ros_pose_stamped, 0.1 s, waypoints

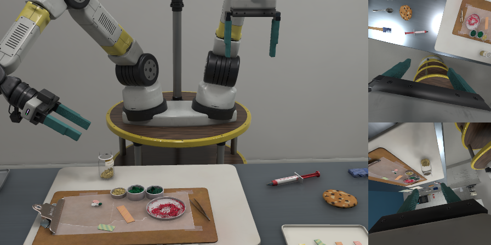R 548 -286 151, 15 85 -50, -99 17 0, 66. L 483 172 342, 0 0 -100, 0 -100 0, 110. Camera 1606 -70 581, -93 5 -36, 6 100 0
right_pose: {position: {x: 0.5480, y: -0.2859, z: 0.1513}, orientation: {x: -0.557, y: 0.663, z: 0.322, w: 0.382}}
right_gripper: {position: 0.0660}
left_pose: {position: {x: 0.4832, y: 0.1716, z: 0.3421}, orientation: {x: -1.000, y: 0.000, z: 0.001, w: 0.000}}
left_gripper: {position: 0.1100}

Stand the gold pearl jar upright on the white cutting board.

finished: true
